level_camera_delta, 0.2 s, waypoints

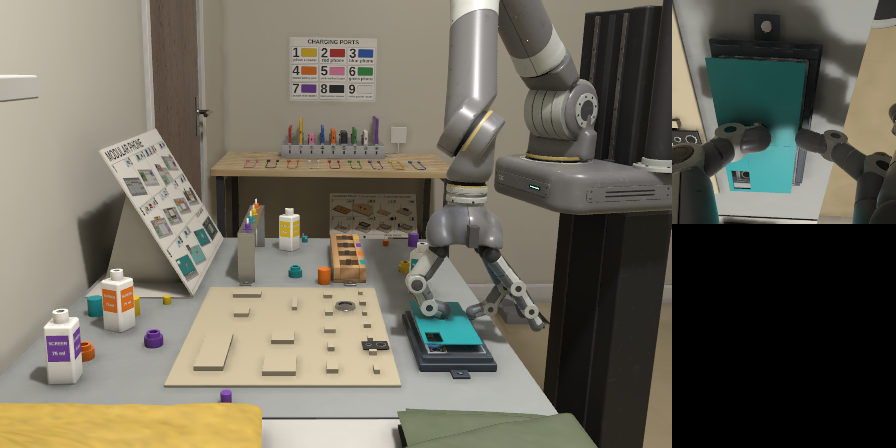R 194 367 973, -2 100 -5, 100 2 3, 23, tips 0 -25 158, 30 111 167, 0 21 160, -30 111 168. Camera 407, 0 23 97, 100 -2 0

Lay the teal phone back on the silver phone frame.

R506505500500500499485t500502499i500500500m500497499r500500499
